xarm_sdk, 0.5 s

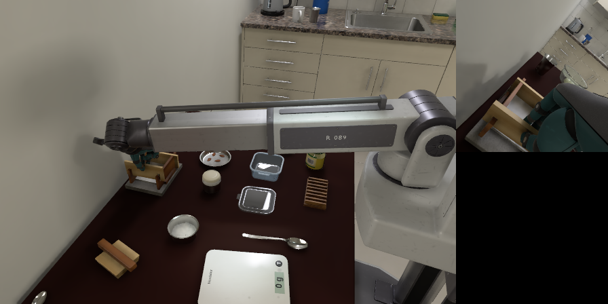R 800 110 97, 3 -3 -100, 12 -99 3, 4, tips 15 37 122, 24 56 121, 6 56 123, -8 28 65, -17 31 56. Base. Camera 203 786 768, 32 -74 -58, -92 -40 0
arm.set_servo_cartesian([800.0, 109.9, 97.3, 178.2, -1.7, 7.0])
arm.set_gripper_position(35)
arm.move_thumb(14.7, 37.0, 122.1)
arm.move_index(23.5, 55.7, 121.4)
arm.move_middle(6.4, 56.0, 123.0)
arm.move_ring(-8.2, 28.4, 64.9)
arm.move_little(-16.8, 31.1, 56.5)
base.move(0.0, 0.0, 0.0)

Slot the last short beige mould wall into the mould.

arm.set_servo_cartesian([799.9, 109.7, 88.6, 178.5, -2.9, 7.0])
arm.set_gripper_position(0)
arm.move_thumb(15.9, 47.4, 118.8)
arm.move_index(22.7, 51.6, 120.6)
arm.move_middle(6.0, 50.4, 120.5)
arm.move_ring(-8.4, 28.5, 63.1)
arm.move_little(-16.3, 31.2, 57.3)
